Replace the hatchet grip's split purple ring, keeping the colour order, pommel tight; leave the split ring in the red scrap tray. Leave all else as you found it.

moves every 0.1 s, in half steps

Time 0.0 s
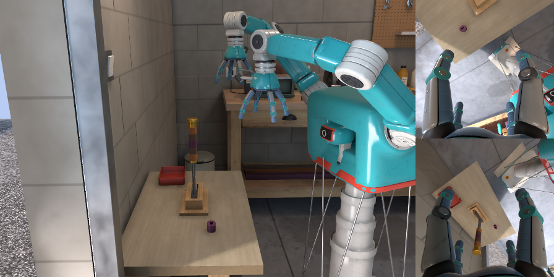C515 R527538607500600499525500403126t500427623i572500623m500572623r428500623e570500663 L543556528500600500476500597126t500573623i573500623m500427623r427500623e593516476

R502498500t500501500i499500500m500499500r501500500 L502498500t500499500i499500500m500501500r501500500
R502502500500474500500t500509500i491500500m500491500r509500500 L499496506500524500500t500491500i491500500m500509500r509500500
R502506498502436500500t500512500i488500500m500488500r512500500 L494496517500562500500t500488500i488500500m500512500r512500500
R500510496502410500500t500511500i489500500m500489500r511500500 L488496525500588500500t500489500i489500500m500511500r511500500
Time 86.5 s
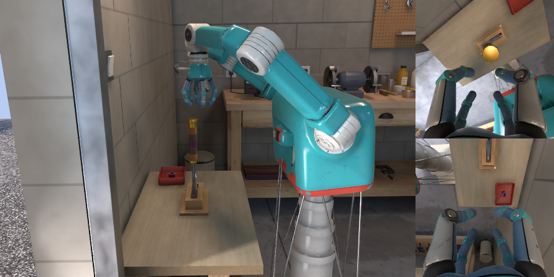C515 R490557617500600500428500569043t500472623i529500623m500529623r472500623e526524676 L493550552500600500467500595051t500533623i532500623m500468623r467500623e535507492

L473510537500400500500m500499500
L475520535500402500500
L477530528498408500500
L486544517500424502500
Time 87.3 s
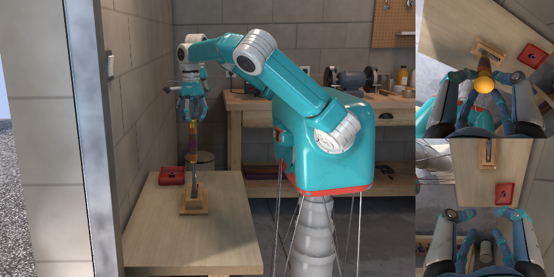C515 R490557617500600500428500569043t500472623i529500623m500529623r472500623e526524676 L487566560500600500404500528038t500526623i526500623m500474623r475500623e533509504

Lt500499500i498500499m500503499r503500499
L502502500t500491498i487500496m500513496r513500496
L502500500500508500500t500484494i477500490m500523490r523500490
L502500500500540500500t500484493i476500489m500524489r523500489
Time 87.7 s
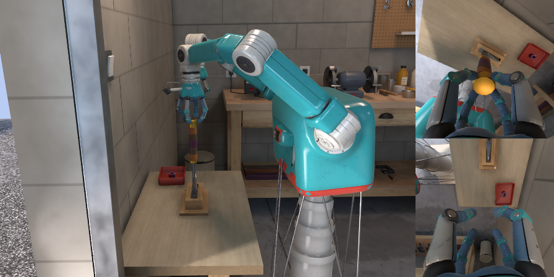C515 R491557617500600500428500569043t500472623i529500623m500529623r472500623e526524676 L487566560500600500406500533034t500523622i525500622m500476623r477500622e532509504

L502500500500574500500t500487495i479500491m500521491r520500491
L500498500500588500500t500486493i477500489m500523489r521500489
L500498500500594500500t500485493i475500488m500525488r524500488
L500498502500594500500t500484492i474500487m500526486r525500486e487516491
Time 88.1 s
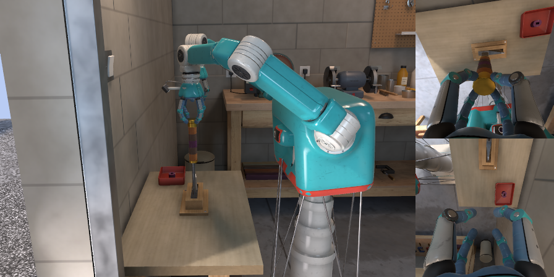C515 R491557617500600500428500569043t500472623i529500623m500529623r472500623e526524676 L487566560500600500445501583033t500523622i524500622m500476622r478500622e529513501

L502498502500590500500
L502498502502558500500i475500487
L502498500502524500500
hold
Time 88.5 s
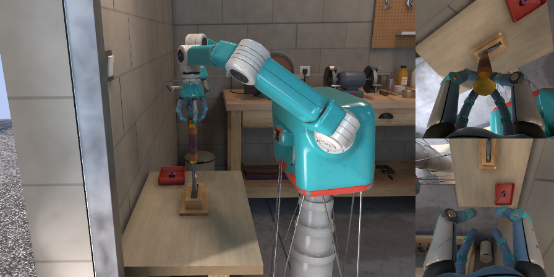C515 R491557617500600500428500569043t500472623i529500623m500529623r472500623e526524676 L487566560500600500473500596033t500523622i524500622m500476622r478500622e528515500

hold
L500496502500504500500t500492497i486500495m500514495r513500495
L500496502500500500500t500501500i499500500m500501500r501500500
L500494502500500500500t500502500i501500500m500499500r499500500
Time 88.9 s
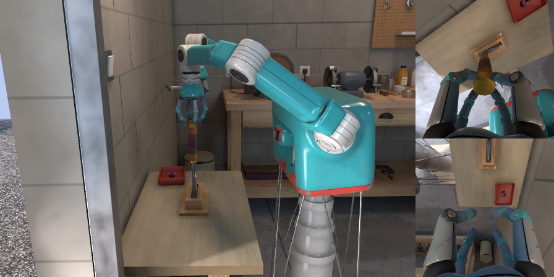C515 R491557617500600500428500569043t500472623i529500623m500529623r472500623e526524676 L487566560500600500471500596035t500524622i525500623m500475623r476500623e528515500

L502490500500498500500t500503500i502500500m500498500r498500500
L502476500t500503500i503500500m500497500r497500500
L504456498t500508501i508500500m500493500r491500500
L513436489500494500500m500492500r490500500
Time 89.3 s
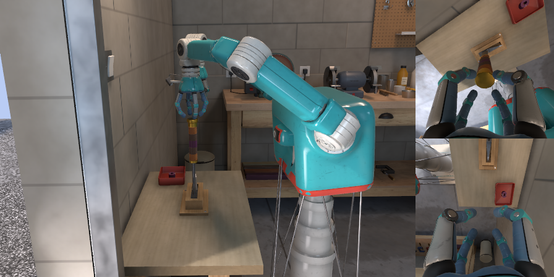C515 R490557617500600500428500569043t500472623i529500623m500529623r472500623e526524676 L487560559500600500470500595046t500529623i530500623m500470623r471500623e529513501

L526426473500482500500t500507500m500494500r492500500
L547440447500466502500t500504500r496500500e543456448
L565464427500456500500e554456420
L565480425500456500500i501500500
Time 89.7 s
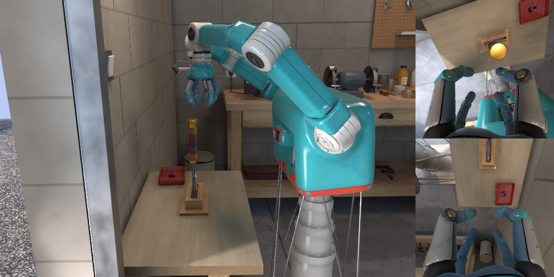C515 R491557617500600500428500569043t500472623i529500623m500529623r472500623e526524676 L498549547500600500446500584055t500534623i534500623m500466623r465500623e538505490

L552488439500462500500
L538494458500472498500
L525496471498482498500
L515496485498490500500
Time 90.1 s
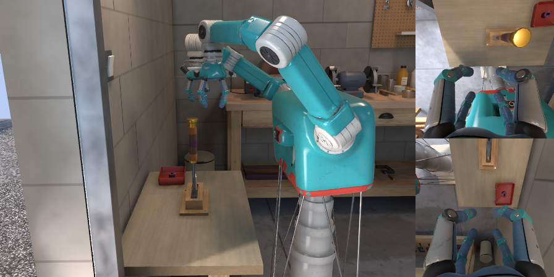C515 R491557617500600500428500569043t500472623i529500623m500529623r472500623e526524676 L505548538500600500431500572055t500534623i534500623m500466623r465500623e545502479

hold
hold
hold
hold
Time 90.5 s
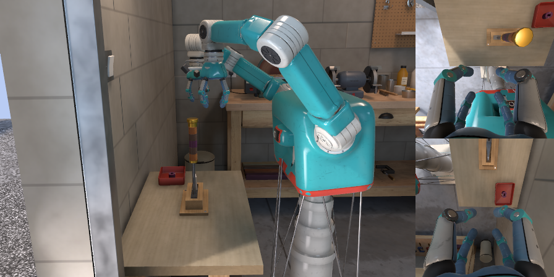C515 R490557617500600500428500569043t500472623i529500623m500529623r472500623e526524676 L506548538500600500430500572055t500534623i534500623m500466623r465500623e546502478

hold
hold
hold
hold
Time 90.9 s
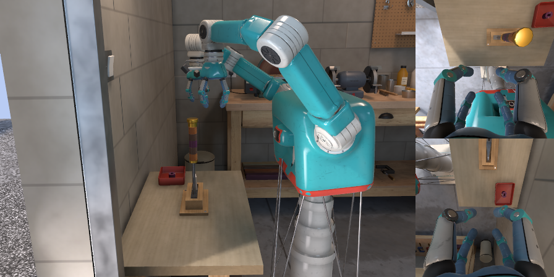C515 R490557617500600500428500569043t500472623i529500623m500529623r472500623e526524676 L506548538500600500430500572055t500534623i534500623m500466623r465500623e546502478

done
